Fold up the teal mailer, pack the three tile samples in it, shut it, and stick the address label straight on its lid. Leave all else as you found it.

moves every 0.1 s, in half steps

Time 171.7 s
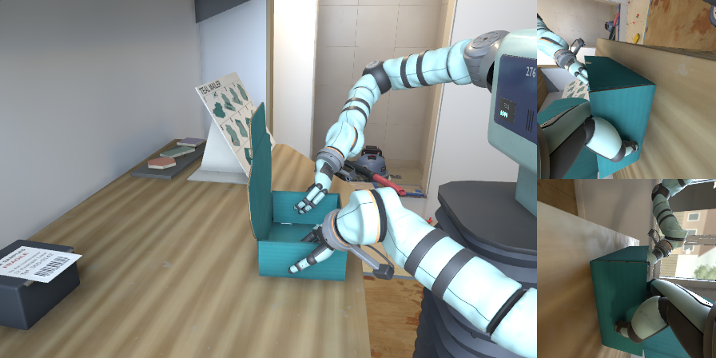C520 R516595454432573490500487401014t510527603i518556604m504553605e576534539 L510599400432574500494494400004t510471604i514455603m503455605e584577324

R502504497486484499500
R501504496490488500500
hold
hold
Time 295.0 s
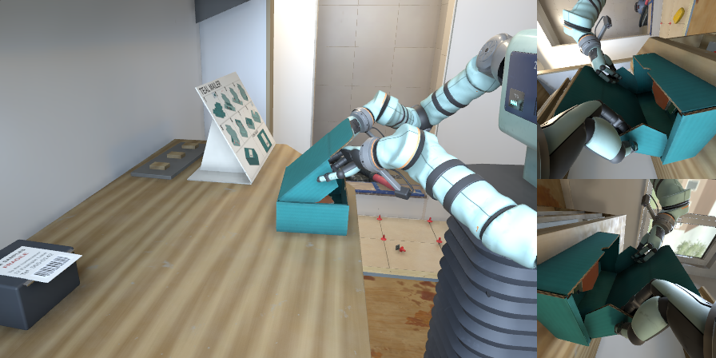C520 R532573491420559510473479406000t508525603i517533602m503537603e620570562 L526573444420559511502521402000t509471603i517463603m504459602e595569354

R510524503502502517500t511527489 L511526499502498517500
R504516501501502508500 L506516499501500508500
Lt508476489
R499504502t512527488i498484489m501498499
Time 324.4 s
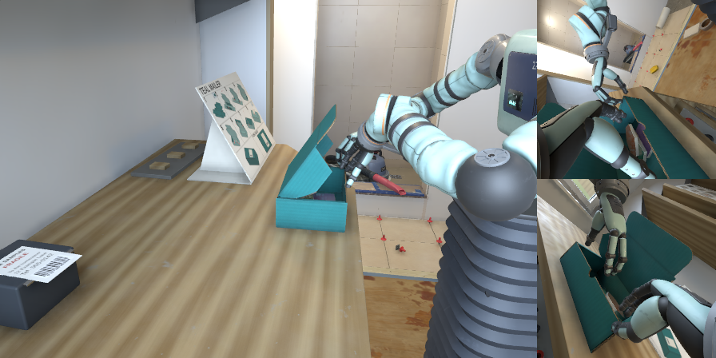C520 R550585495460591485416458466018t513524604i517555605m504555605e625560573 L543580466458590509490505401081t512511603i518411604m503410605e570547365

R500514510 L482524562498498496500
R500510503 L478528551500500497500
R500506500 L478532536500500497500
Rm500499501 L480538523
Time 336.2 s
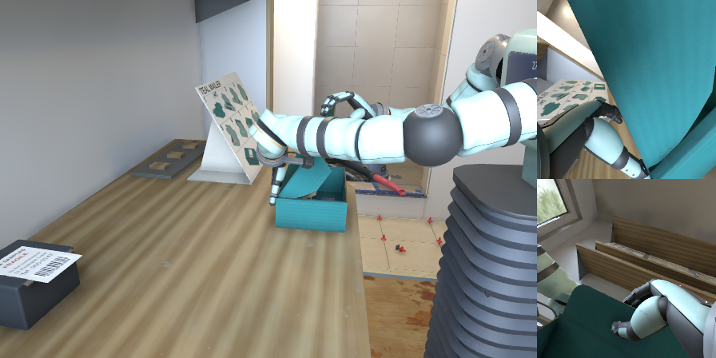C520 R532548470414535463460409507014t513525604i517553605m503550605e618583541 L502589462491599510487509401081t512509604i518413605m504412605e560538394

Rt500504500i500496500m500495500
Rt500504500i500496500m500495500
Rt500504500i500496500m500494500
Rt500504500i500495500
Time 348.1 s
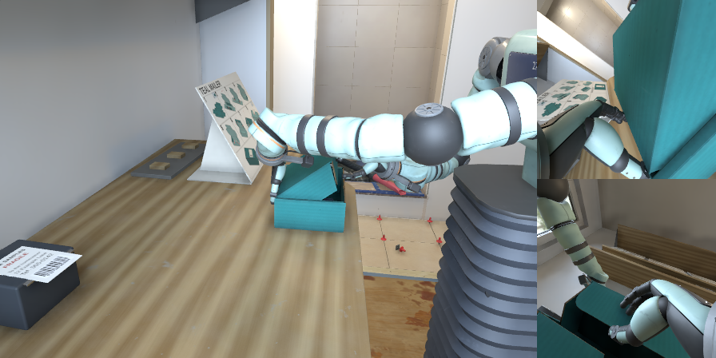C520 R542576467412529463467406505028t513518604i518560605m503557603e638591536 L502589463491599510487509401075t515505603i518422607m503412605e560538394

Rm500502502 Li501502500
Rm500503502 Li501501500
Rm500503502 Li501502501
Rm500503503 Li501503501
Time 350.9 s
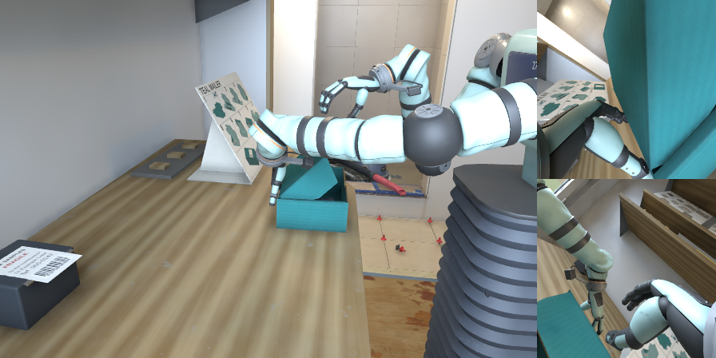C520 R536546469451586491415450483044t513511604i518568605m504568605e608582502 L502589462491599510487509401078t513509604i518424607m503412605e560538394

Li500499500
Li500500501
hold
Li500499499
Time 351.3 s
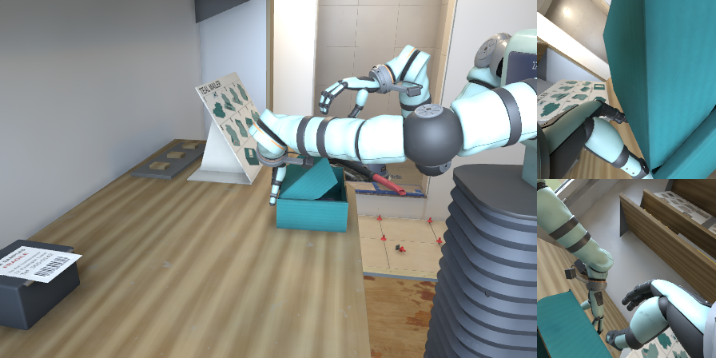C520 R536547469450586490415450483044t513511604i518568605m504568605e608582503 L502589462491599510487509401079t513509604i518422607m503412605e560538394

R503508500501500498500e500502513 Li500498499
R506536499501498496500e506510545 Li500496498
R510558500499496494500e512514573 Li500493497
R512556501e512510573 Li500490497
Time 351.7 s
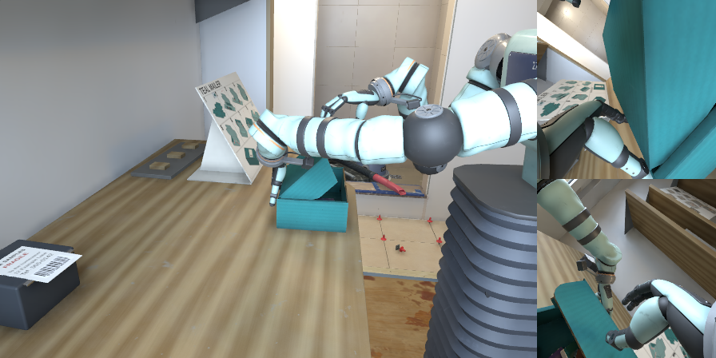C520 R537556469453588490414452482044t513511604i518568605m504568605e610584511 L502589462491599510487509401079t513509604i517422607m503412605e560538394

R513546500500498497500e510504563 Li501489497
R511538499e506498558 Li501492498
R511534499500500500500e508498552
R511532499500500503500e515502537 Li500497499
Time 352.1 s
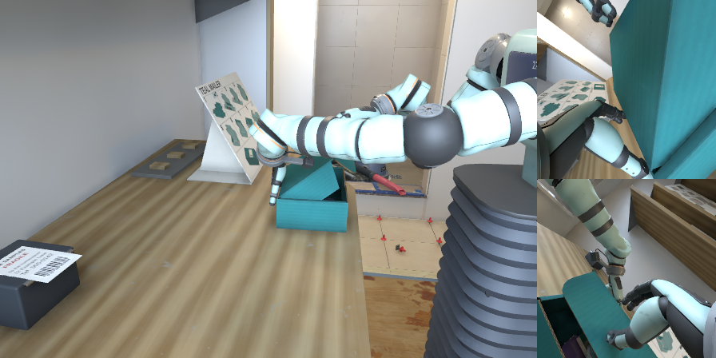C520 R539564469454588490414453482043t513511604i518568605m504568605e612585524 L502589462490599510487509401081t513509604i518414605m504412605e560538394

R508532499499500504500e521506529
R506532499498500509500e524506531
R503532502496498512500e524506534
R496526505497500513500t499500501e520504530
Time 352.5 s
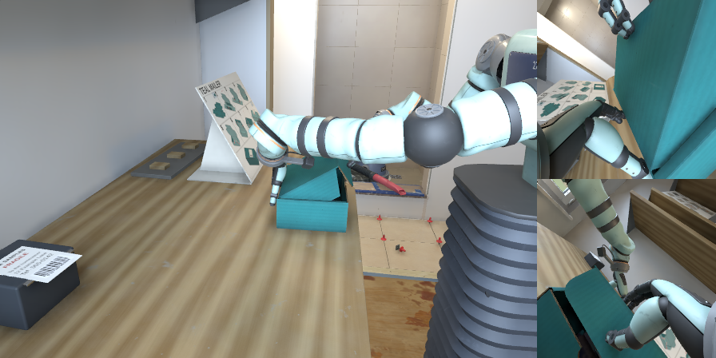C520 R540572469447584489418446482045t514510604i518568605m504568605e617586530 L502589462490599510487509401081t513509604i517413605m503412605e560538394

R490520503497500513500
R489516501499498512500
R489514504498500509500
R493516502i500498501m500499500
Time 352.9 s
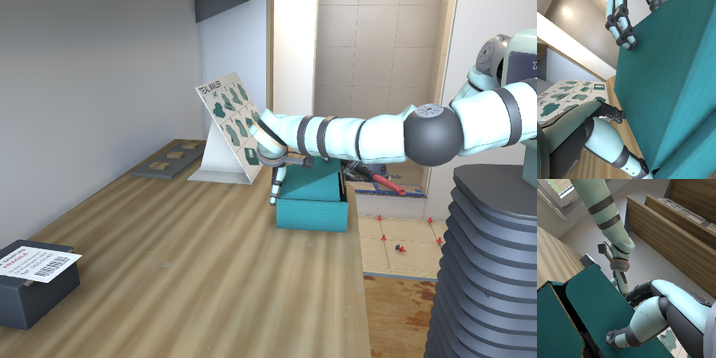C520 R538576469442580488422440483045t513510605i518568605m504568605e620586534 L502589462490599510487509401081t513509604i517413605m504412605e560538394

R497514500t500505499i500496500m500498500
Rt500506499i500495500
R499502502t500507499
hold
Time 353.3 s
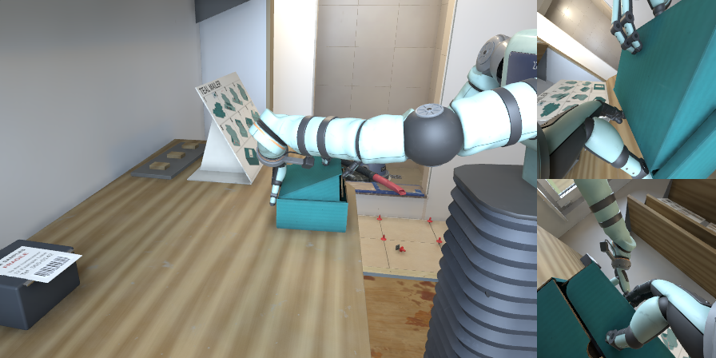C520 R538577469441580487422440484043t513511605i518567605m504566605e621587535 L502589462490599510487509401081t513509604i517413605m504412605e560538394

Rt500505500 Li501499500
Rt500502500i500498500
R500506500501500496500t500501500i500499500
R503512500502500491500m500501500
R508512499504504485500t499501500i500499500
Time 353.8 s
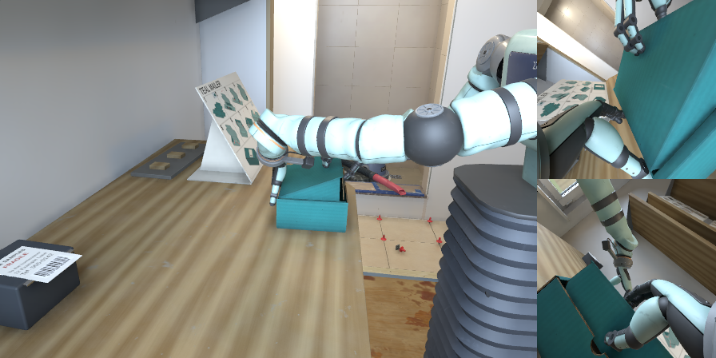C520 R538578469443581487421442483045t513509605i518567605m504566605e621587534 L502589462490599510487509401081t513509604i518413605m503412605e560538394

R512512497505506476500t499503500
R512512497506504469500t500505500i499496500m500498500
R512514497506502466500t500501500i500499500m500499500e480498467
R510514497506500466500i500499500m500499500e470490480
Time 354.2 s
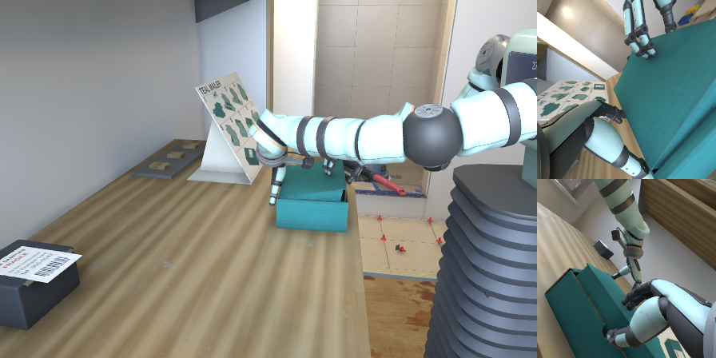C520 R541582469459591492411458484043t513512605i518568606m504568605e619588527 L502589462491599510487509401081t513509604i518412605m503412605e560538394

R510514497506500469500e470488487
R508512499504500478500e475490493
R506510499504500485500e482492501
R503510500m500497500e487492510
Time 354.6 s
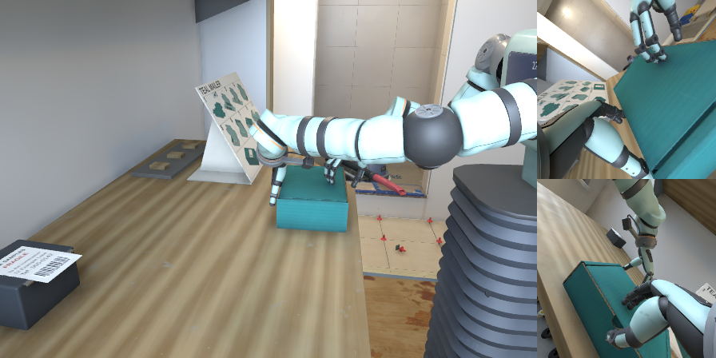C520 R543586469478598496404478482044t513511605i518567606m503570606e614586526 L502589462491599510487509401081t513509604i518412605m503412605e560539394

R503510500500500497500m500496499e493492515 Li499500500
hold
Rm500495500
Ri500499500m500494500
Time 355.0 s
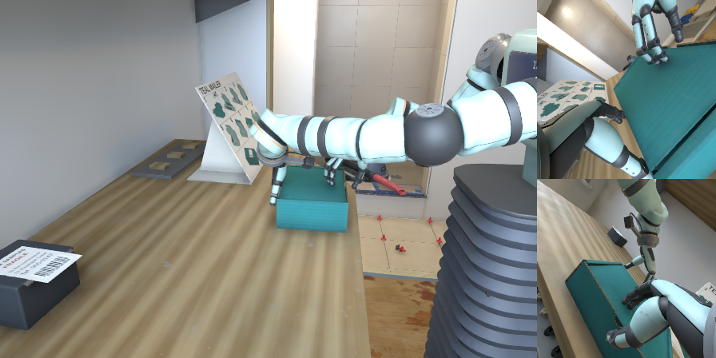C520 R543587469478598496404478483045t513511605i518568605m503570605e613585528 L502589462490599510487509401081t513509604i517412605m503412605e560538394

hold
Rm500494500
Rm500493500
R502502501 L500492500
R503490502 L496476499500498500500
R507474508m501492500 L494460495500496500500
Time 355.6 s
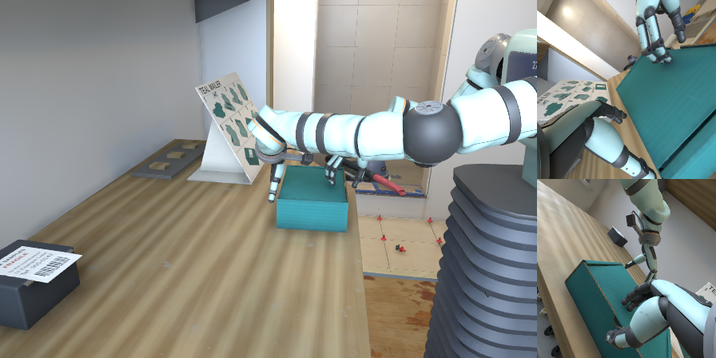C520 R543586469479598496404479482043t513511605i518568605m503566605e613585527 L502587462491599510487509401081t513509604i517412605m503412605e560537394

R512456514499500502500m500498500 L500442490500496500500
R520444520499500504500m500503500 L513432483498496499500
R524434528499500504500m500505500e487492507 L530442465494494498500e499466439
R522442527500500503500e480486520 L534464456492494497500
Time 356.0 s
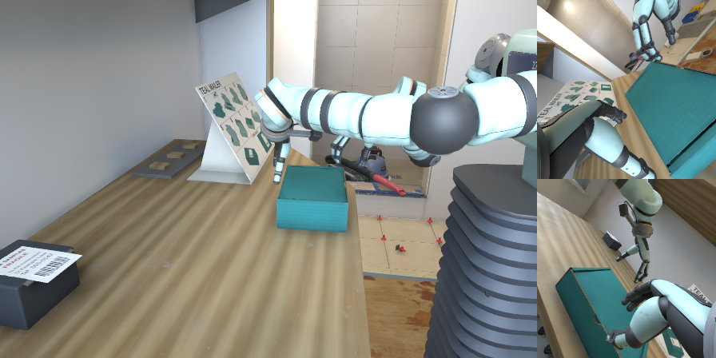C520 R547573474477597495405476482043t513511605i518567605m503567605e612584527 L505574456490599507492506401081t513509604i517412605m503412605e559531385

R512470514e486490512 L521484473
hold
hold
R502496501 L502498501500500500500
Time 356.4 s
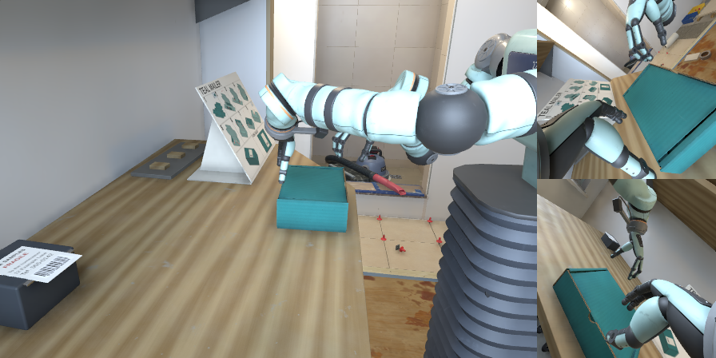C520 R547572476477597496404476482044t513511605i518567605m504568605e611583528 L506573454492599506492505400081t513509604i517412605m504412605e559529380

hold
hold
L504496495502498501500
L505498471505486506500
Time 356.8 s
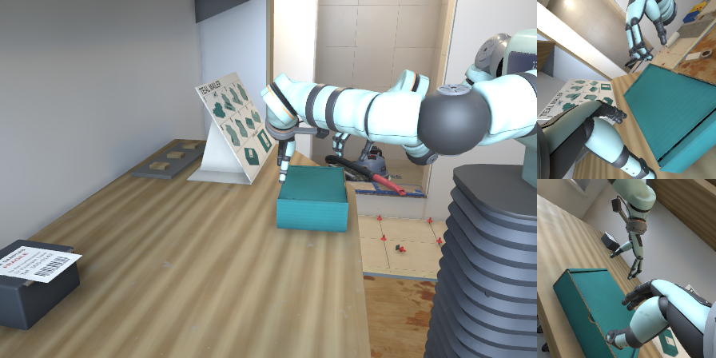C520 R548571476477597496404476482044t513511605i518567605m504568605e611583528 L506573453490599507495506400081t513509604i517412605m504412605e560529379

L507498445510476510500
L510498432513472513500
L509498429513470513500
L508498433513470513500
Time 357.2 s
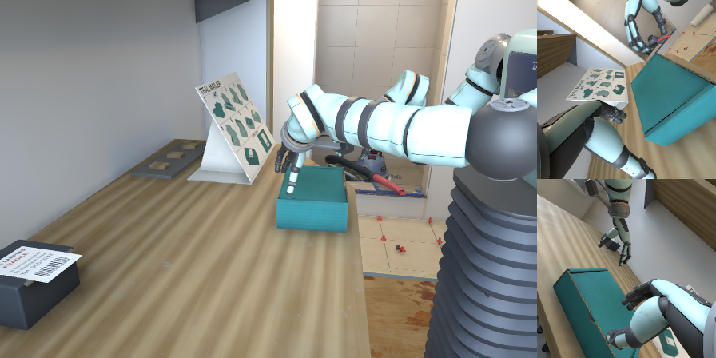C520 R548571475477597496404476482044t513511605i518567605m504568605e611583528 L507573438478597512516516402081t513509604i517412605m504412605e567531360

L507498435513470513500
L507498435513470513500
L509498436512470514500
L510500435512470514500
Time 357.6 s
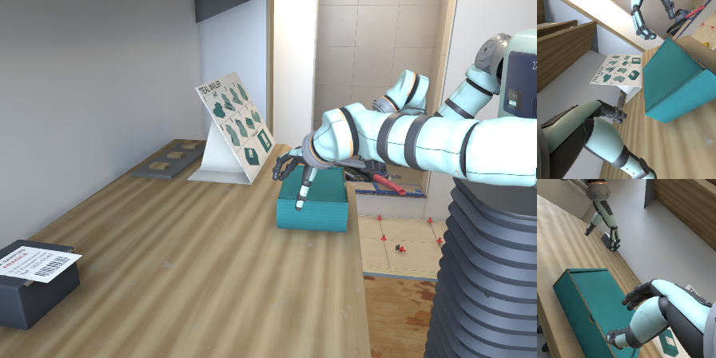C520 R548571475477597496404476482044t513511605i518567605m504568605e611583528 L508573424465593514536527411081t513509604i517412605m504412605e579530345

L508500433513470513500
L509498436513470513500
L509500436512470514500
L508500438512470514500
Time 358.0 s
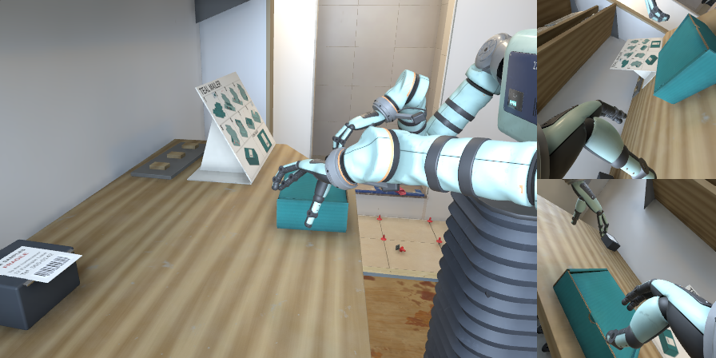C520 R548571475477597496404476482044t513511605i518567605m504568605e611583528 L510573409453587514552540424081t513509604i517412605m504412605e591533335

L506498436512468514500
L506498436512468514500
L507500435512468514500
L507500435512468514500
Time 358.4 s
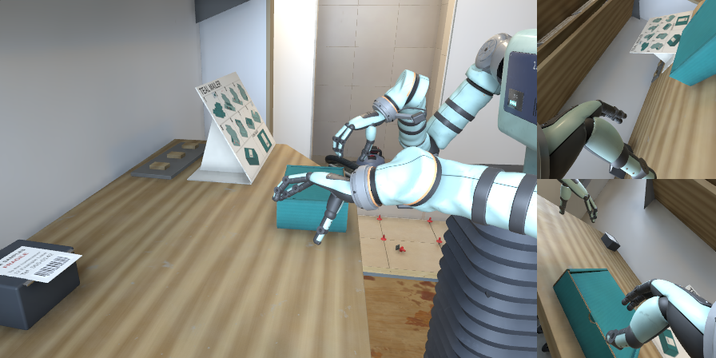C520 R548571475477597496404476482044t513511605i518567605m504568605e611583528 L511573394442581510563552442081t513509604i517412605m504412605e606544330

L506500434512468514500
L504500435512468514500
L504502435510468513500
L506502434510466513500
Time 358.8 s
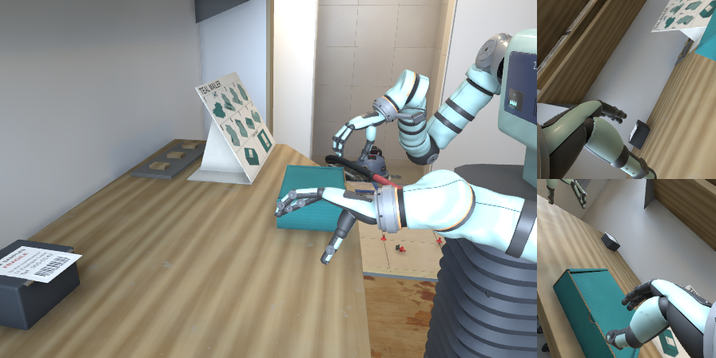C520 R548571475477597496404476482044t513511605i518567605m504568605e611583528 L512573381434575504567562460081t513509604i517412605m504412605e619558332

L506500434512466514500
L506500434512466514500
L504502435512466514500
L504502435512468514500
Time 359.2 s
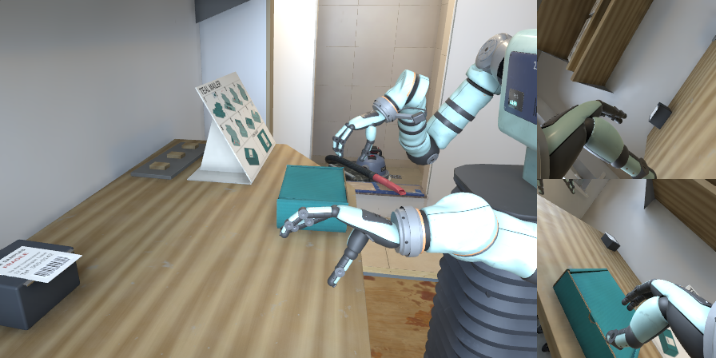C520 R548571475477597496404476482044t513511605i518567605m504568605e611583528 L513573366426568494567572483081t513509604i517412605m504412605e629572341

L506502436510468513500
L506502436510466513500
L504500435512466514500
L505500438513468513500
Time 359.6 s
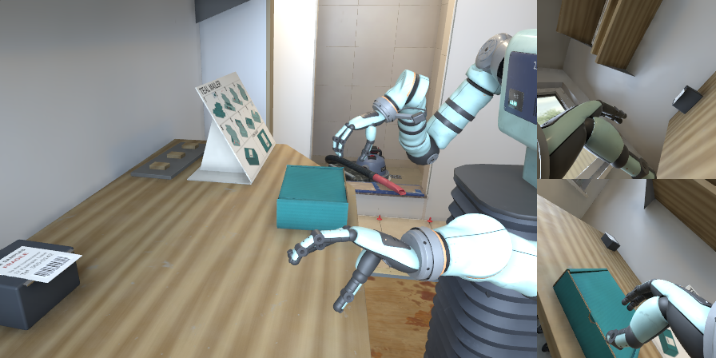C520 R548571475477597496404476482044t513511605i518567605m504568605e611583528 L514573349422560481560580508081t513509604i517412605m504412605e633583354

L505502441511470511500
L504502465507480508500
hold
hold
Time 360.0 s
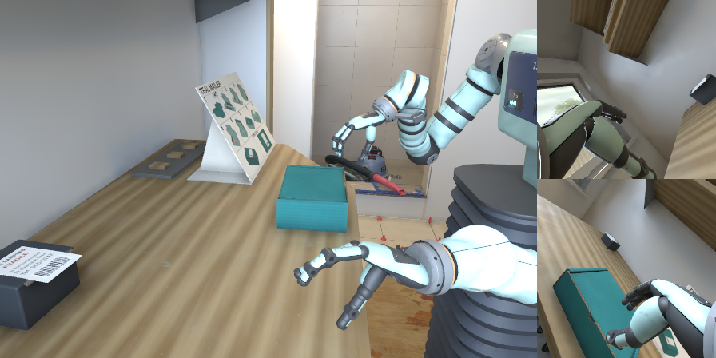C520 R548571475477597496404476482044t513511605i518567605m504568605e611583528 L514574343422557474555582518081t513509604i517412605m504412605e632588363

hold
hold
L502498501
B500503497
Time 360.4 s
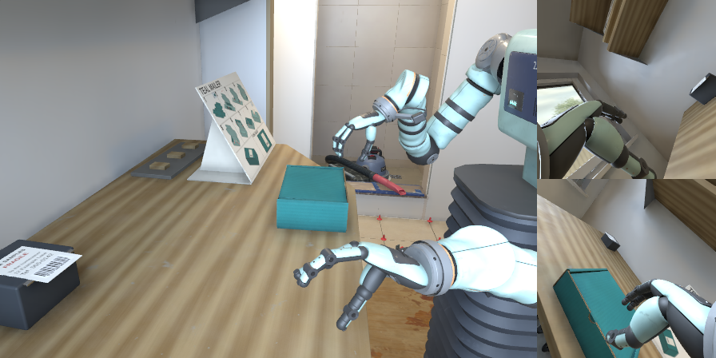C520 R548571475477597496404476482044t513511605i518567605m504568605e611583528 L514574343422557474555582518081t513509604i517412605m504412605e632588363

B502511487
B504522474
B506534461
B508544449
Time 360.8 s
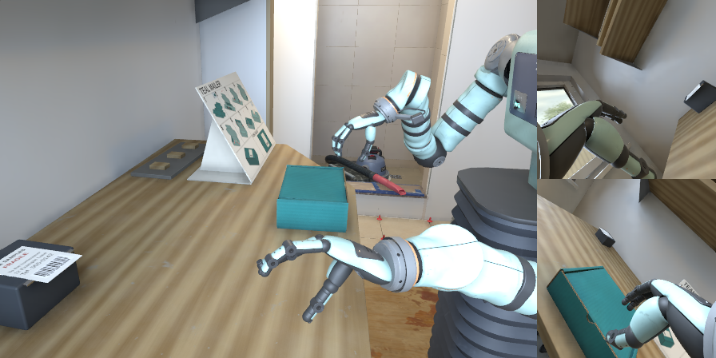C520 R547571476476597497403476490044t513511605i518567605m504568605e613583522 L504573346421557479556582513081t513509604i517412605m504412605e622588356

B510552439
B512557433
B513561429
B513561428
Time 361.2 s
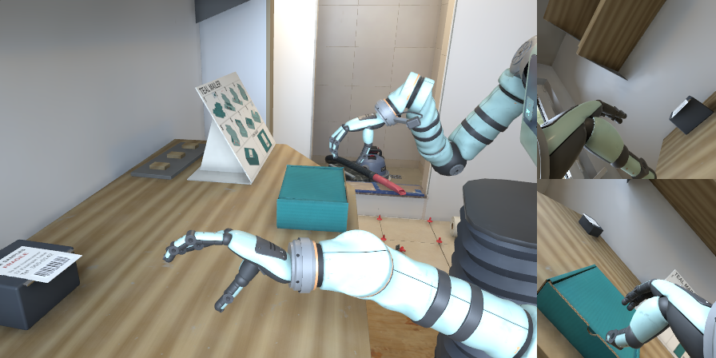C520 R544571471476597503404476512044t513511605i518567605m504568605e619583505 L472574355418557498557582501081t513509604i517412605m504412605e594588341

B513560429
B512557433
B510551440
B508542450
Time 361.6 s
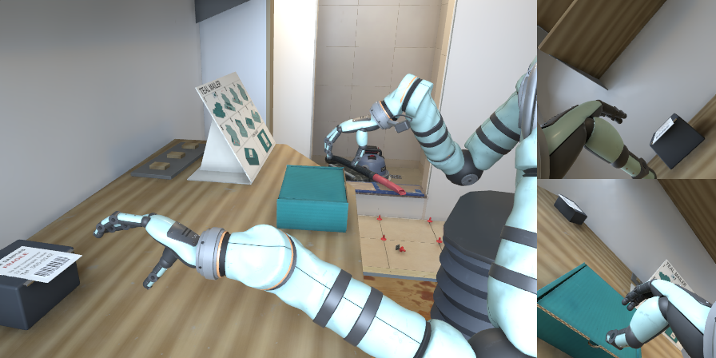C520 R541571469478597508408476530044t513511605i518567605m504568605e622583487 L448575369420558515557582490081t513509604i517412605m504412605e564588332

B506533461
B504522474
B502510489
hold
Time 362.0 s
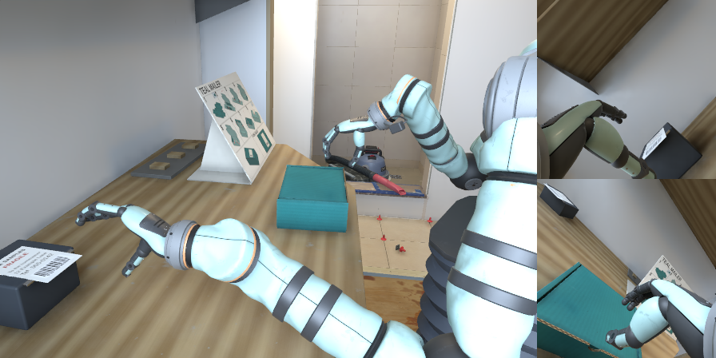C520 R540571469478597509410476536044t513511605i518567605m504568605e622583480 L440574375421558520556582486081t513509604i517412605m504412605e551588330

hold
hold
hold
hold
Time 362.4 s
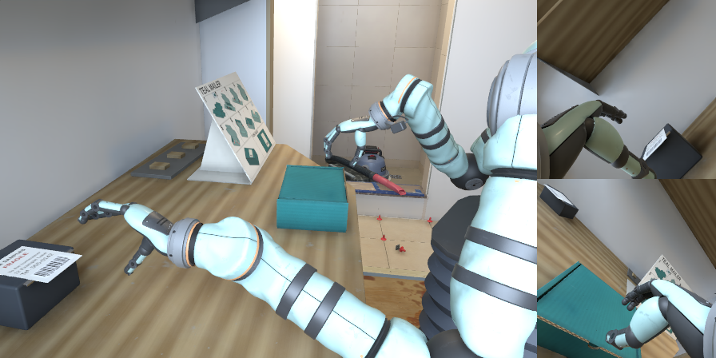C520 R540571469478597509410476536044t513511605i518567605m504568605e621583480 L441574375421557520556582486081t513509604i517412605m504412605e551588329

hold
hold
hold
L488514503t500493501i500504501m500505501
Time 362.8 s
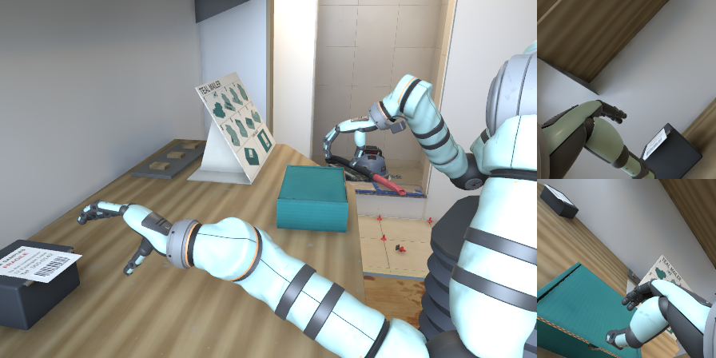C520 R540571469478597509410476536044t513511605i518567605m504568605e621583480 L440574375421557519556582486081t513508604i517412605m504412605e551588329

L470534502t500488501i500510501m500511501
L465540503t500487500i501512500m500512500
L468538503t500490500i501510500m500511500
L483522502t500490500i500510500m500511500
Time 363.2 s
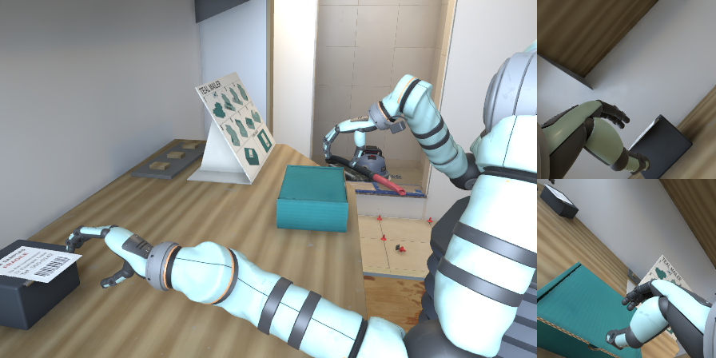C520 R540571469478597509410476536044t513511605i518567605m504568605e621583480 L433583375421557520556582486058t513495605i518425605m504425605e547588334

Lt500488500i500511500m500512500
L504496498500498500500t500489500i500510500m500512500
Lt500496500i500504500m500506500
Lt500497500i500505500m500504500
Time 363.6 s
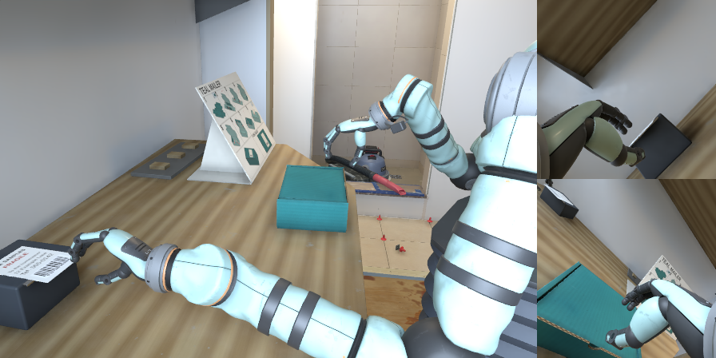C520 R540571469478597509410476536044t513511605i518567605m504568605e621583480 L433584375420557519556582486034t513484605i518436606m504438606e547589336

L502496501t500498499i500503499m500502499
Lt500493499i500506499m500503499
L503496502t500499500i500501500m500500499
Lm500499500
